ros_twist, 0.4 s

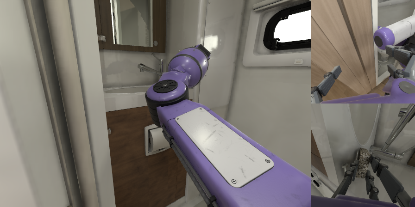R 888 -538 62, 86 -23 -46, 44 -12 89, 28. L 306 226 132, 55 -70 -45, -78 -62 0, 128. Camera 259 -45 128, 84 -47 -26, -48 -88 0

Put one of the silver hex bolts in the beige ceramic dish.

right_twist: {linear: {x: -0.010, y: 0.004, z: 0.000}, angular: {x: 0.00, y: 0.02, z: 0.00}}
right_gripper: {position: 0.000}
left_twist: {linear: {x: 0.000, y: 0.000, z: 0.000}, angular: {x: 0.00, y: 0.00, z: 0.00}}
left_gripper: {position: 0.128}
